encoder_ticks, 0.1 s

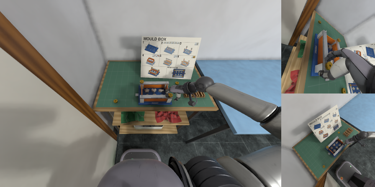R joints 127 78 46 118 -72 -45 -24, 437 -191 867, 0 0 -100, 59 81 0, 37, tips 13 15 105, 20 64 105, 7 66 106, -9 34 55. Torso joints 688. Base. Head 0 54. Camera 121 -1 1351, 58 0 -81, 0 -100 0
3497,2931,2567,3391,1224,1537,1778,37,13,15,105,20,64,105,7,66,106,-9,34,55,688,0,0,2048,2047,2667

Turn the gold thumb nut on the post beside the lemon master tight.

3474,2896,2577,3316,1285,1541,1710,39,13,15,105,20,63,105,6,70,107,-9,34,55,688,0,0,2048,2048,2667
